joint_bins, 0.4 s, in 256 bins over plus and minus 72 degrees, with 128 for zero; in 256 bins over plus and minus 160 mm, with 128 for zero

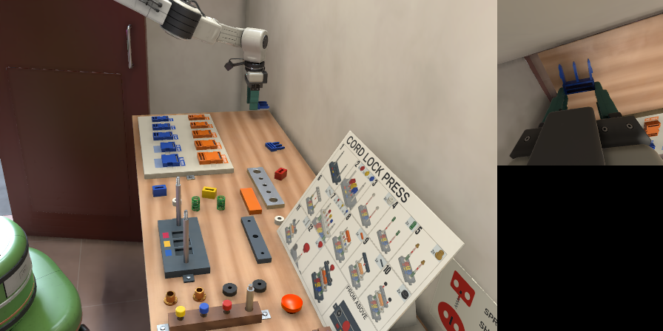R joints 50 67 -100 68 71 -73 57, 901 -207 56, 0 -1 -100, -56 -83 0, 53. Torso joints 479. Base. Camera -237 -1383 681, 61 63 -47, 74 -67 6

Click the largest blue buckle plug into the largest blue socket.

160 127 116 170 118 123 138 121 128 128 128 128
